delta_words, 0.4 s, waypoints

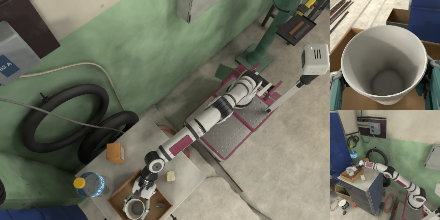R -129 1042 -58, -35 54 -77, -88 9 46, 72. Camera 1109, 0 93 36, 100 0 0

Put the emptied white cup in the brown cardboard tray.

R left 1 down 4 away 1 tipaway 0 close 2
